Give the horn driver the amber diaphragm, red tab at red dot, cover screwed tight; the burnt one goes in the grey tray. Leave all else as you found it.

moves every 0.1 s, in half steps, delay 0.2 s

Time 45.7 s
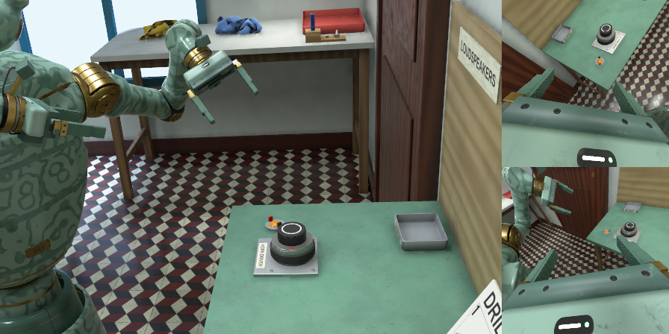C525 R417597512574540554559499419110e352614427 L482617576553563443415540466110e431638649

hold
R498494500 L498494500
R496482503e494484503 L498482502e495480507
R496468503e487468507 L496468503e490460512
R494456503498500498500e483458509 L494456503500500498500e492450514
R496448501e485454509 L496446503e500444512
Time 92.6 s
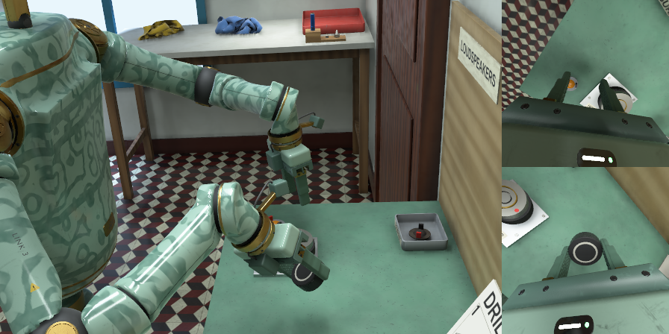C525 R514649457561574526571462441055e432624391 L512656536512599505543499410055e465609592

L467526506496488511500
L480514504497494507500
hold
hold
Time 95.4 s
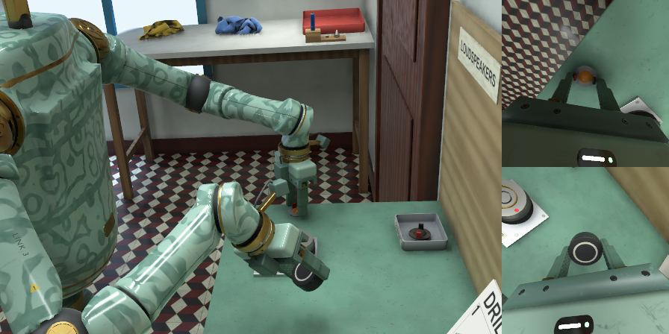C525 R514649457561574526571462441055e432624391 L514671551500600500543500410046e459614597

L500500500500500500497
hold
L500498500500500498497
hold
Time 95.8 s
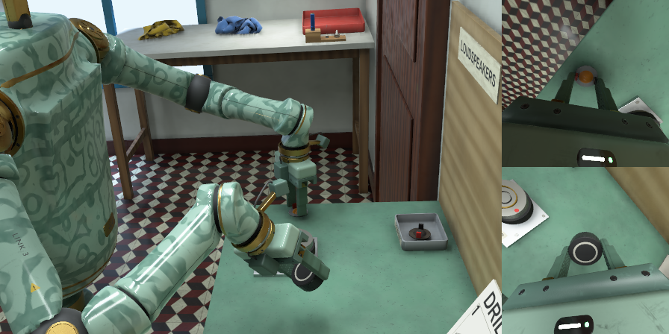C525 R514649457561574526571462441055e432624391 L514671551500600500543500410040e459614597

L498500500500500500497
hold
L498496500
L498488500
L500480500
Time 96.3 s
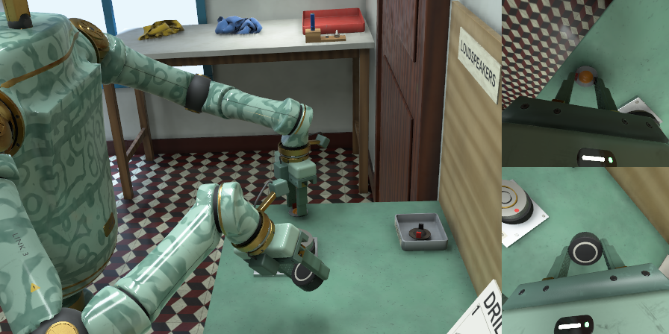C525 R514649457561574526571462441055e432624391 L514671551500600500543500410039e459614597

L500470500
L500470500
L500476500
L498486500
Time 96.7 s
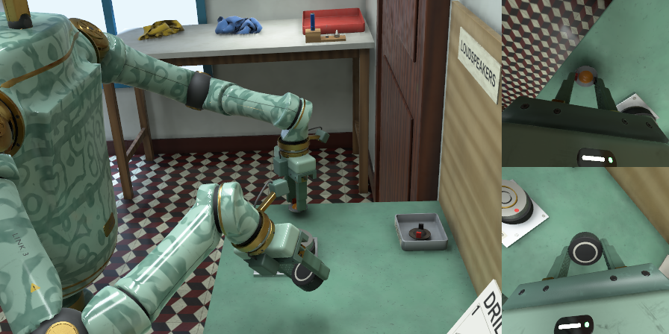C525 R514649457561574526571462441055e432624391 L514667551500600500543500410039e459612598

L498494500
hold
hold
L501496496500494500500
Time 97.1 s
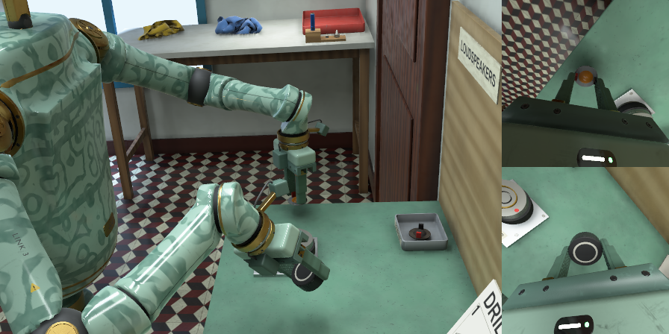C525 R514649457561574526571462441055e432624391 L514664551500600500543500410039e460611599

L500490492500488500500
L502484487502478500500
L503480483502470500500
L502478479500466500500
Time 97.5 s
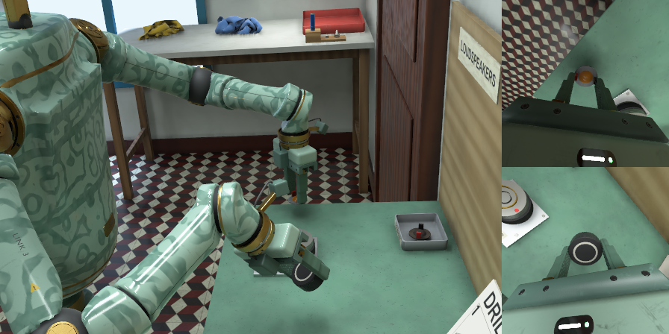C525 R514649457561574526571462441055e432624391 L514662549500600500549500413039e461610598

L502478477500464500500
L502476477500464500500
L502476479500464500500
L502476479500464500500
